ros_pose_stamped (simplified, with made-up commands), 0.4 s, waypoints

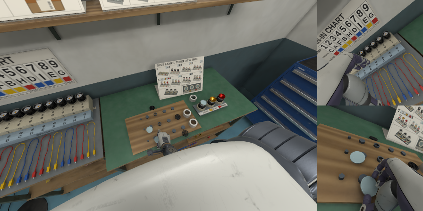R 327 -106 11, 24 19 -95, 92 -36 16, 25, tips 17 19 106, 17 74 107, 6 44 74, -10 40 66, -22 39 60. L 412 470 401, 0 0 -100, -100 0 0, 96, tips 15 12 123, 21 -106 124, 4 -106 125, -13 -107 122, -28 -104 102. Base. Head -22 55. Camera 117 -27 746, 53 -21 -82, -37 -93 0
right_pose: {position: {x: 0.3270, y: -0.1060, z: 0.0110}, orientation: {x: -0.812, y: -0.564, z: -0.154, w: 0.009}}
right_gripper: {position: 0.0248}
right_thumb: {thumb_x: 0.0166, thumb_y: 0.0191, thumb_z: 0.1064}
right_index: {index_x: 0.0166, index_y: 0.0744, index_z: 0.1075}
right_middle: {middle_x: 0.0064, middle_y: 0.0436, middle_z: 0.0742}
right_ring: {ring_x: -0.0101, ring_y: 0.0399, ring_z: 0.0658}
right_little: {little_x: -0.0217, little_y: 0.0387, little_z: 0.0595}
left_pose: {position: {x: 0.4123, y: 0.4695, z: 0.4008}, orientation: {x: -0.707, y: 0.707, z: 0.000, w: 0.000}}
left_gripper: {position: 0.0960}
left_thumb: {thumb_x: 0.0150, thumb_y: 0.0120, thumb_z: 0.1231}
left_index: {index_x: 0.0211, index_y: -0.1057, index_z: 0.1242}
left_middle: {middle_x: 0.0040, middle_y: -0.1062, middle_z: 0.1253}
left_ring: {ring_x: -0.0126, ring_y: -0.1069, ring_z: 0.1215}
left_little: {little_x: -0.0282, little_y: -0.1044, little_z: 0.1022}
base: {forward: 0.0000, left: 0.0000, turn_left: 0.000}
head: {pan: -0.383, tilt: 0.960}

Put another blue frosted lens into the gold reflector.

right_pose: {position: {x: 0.3270, y: -0.1060, z: 0.0106}, orientation: {x: -0.812, y: -0.564, z: -0.154, w: 0.009}}
right_gripper: {position: 0.0098}
right_thumb: {thumb_x: 0.0167, thumb_y: 0.0232, thumb_z: 0.1054}
right_index: {index_x: 0.0167, index_y: 0.0704, index_z: 0.1065}
right_middle: {middle_x: 0.0064, middle_y: 0.0436, middle_z: 0.0680}
right_ring: {ring_x: -0.0101, ring_y: 0.0399, ring_z: 0.0606}
right_little: {little_x: -0.0205, little_y: 0.0399, little_z: 0.0560}
left_pose: {position: {x: 0.4124, y: 0.4695, z: 0.4008}, orientation: {x: -0.707, y: 0.707, z: 0.000, w: 0.000}}
base: {forward: 0.0000, left: 0.0002, turn_left: 0.000}
head: {pan: -0.382, tilt: 0.959}
